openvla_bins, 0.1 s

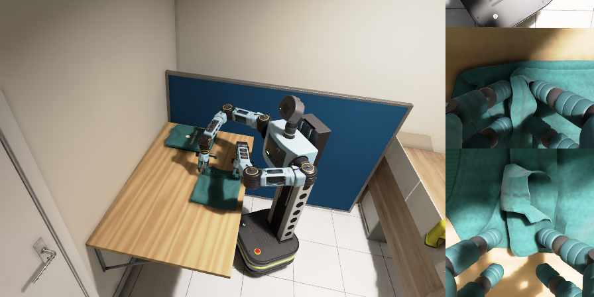R -129 133 1770, -10 83 55, -18 53 -83, 30, tips 19 -23 131, 19 23 131, -19 23 131, -19 -23 131. L 93 174 1747, -10 83 55, -18 53 -83, 15, tips 19 17 130, 19 -14 129, -19 -15 129, -19 14 129. Base. Camera 1259, 8 -78 -62

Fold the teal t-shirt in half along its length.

128 128 128 129 128 128 69 128 128 128 128 128 128 128 128 128 128 128 128 128 128 128 129 128 128 33 128 128 128 128 127 128 128 128 128 128 128 128 128 128 128
